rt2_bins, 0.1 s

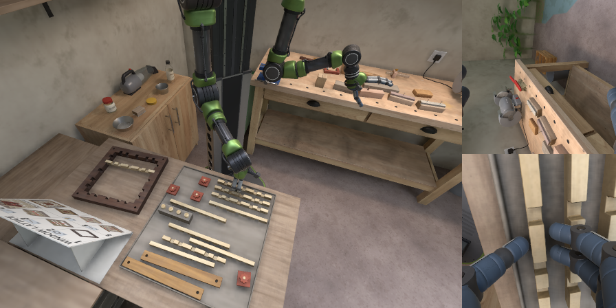R 389 -212 29, 8 -10 -99, 65 -75 12, 19, tips 0 -18 145, 12 18 146, -12 17 146. L 402 521 317, 66 62 -42, -31 -28 -91, 126, tips 0 75 145, 12 -74 147, -12 -74 147. Base. Camera 835 -545 882, -56 35 -75, 49 87 4

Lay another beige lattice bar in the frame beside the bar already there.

0 128 128 128 128 128 128 231 128 128 128 128 128 128 128 127 128 128 128 128 128 128 128 0 128 128 128 128 128 128 128 128 128 128 128 128
